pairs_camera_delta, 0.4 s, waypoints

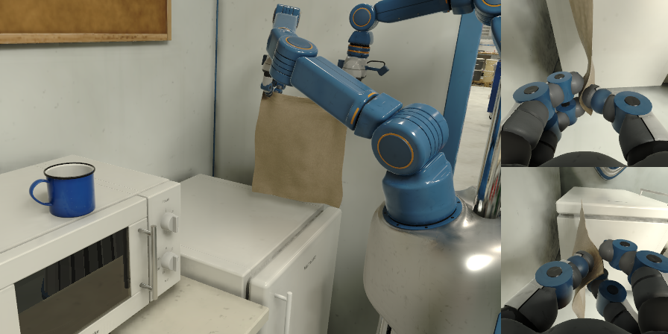R 280 -194 1279, -11 93 34, -49 25 -84, 0, tips 0 -2 115, 16 23 115, -19 11 121. L 62 -235 1395, -19 91 38, -49 24 -84, 0, tips 0 9 112, 16 -10 114, -16 -9 114. Camera 1426, 5 -95 -31

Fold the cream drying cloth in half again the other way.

R: position x=+0 y=+0 z=+0 thumb thumb_x=+0 thumb_y=+7 thumb_z=-6 index index_x=+0 index_y=-1 index_z=-1 middle middle_x=+4 middle_y=-12 middle_z=-5 | L: position x=+0 y=+0 z=+0 thumb thumb_x=+0 thumb_y=-1 thumb_z=-1 index index_x=-1 index_y=+1 index_z=-1 middle middle_x=+0 middle_y=+1 middle_z=+0
